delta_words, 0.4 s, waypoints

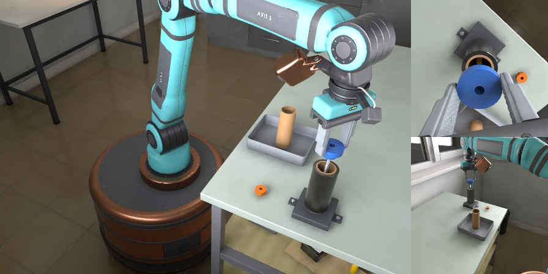R 258 481 579, 0 100 1, -91 0 -40, 48. Camera 686, 0 62 78, 100 1 0

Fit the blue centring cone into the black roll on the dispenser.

R right 1 down 3 close 8
